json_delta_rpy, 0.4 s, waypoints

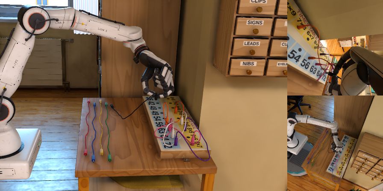R 668 31 947, -17 -64 -75, 97 -25 -1, 0, tips 25 54 154, 28 79 156, 9 64 89, -15 61 80, -31 60 72. Base. Camera 454 -1249 1438, 12 93 -35, 99 -11 5

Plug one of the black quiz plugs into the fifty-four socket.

{"arm": {"position": {"x": 51.8, "y": 40.6, "z": -41.3}, "rotation": {"roll": -4.3, "pitch": 0.5, "yaw": 15.7}, "thumb": {"thumb_x": 2.7, "thumb_y": 12.9, "thumb_z": -6.1}, "index": {"index_x": 1.2, "index_y": -11.9, "index_z": -6.3}, "middle": {"middle_x": 0.0, "middle_y": 0.5, "middle_z": 0.5}, "ring": {"ring_x": -0.2, "ring_y": 0.0, "ring_z": -0.5}, "little": {"little_x": 1.0, "little_y": -1.0, "little_z": 0.5}}, "base": {"forward": -0.2, "left": 0.0, "turn_left": 0.0}}
